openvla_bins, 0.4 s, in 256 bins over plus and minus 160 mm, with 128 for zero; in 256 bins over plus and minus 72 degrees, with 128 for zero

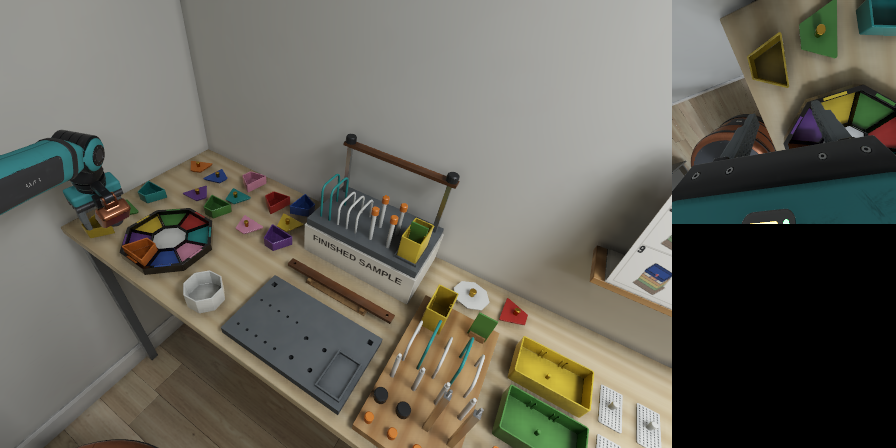R -618 -18 951, -22 63 74, 63 -49 60, 74. Base. Camera 764, 7 -73 -68

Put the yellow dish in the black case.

94 124 149 133 127 135 172 128 128 128
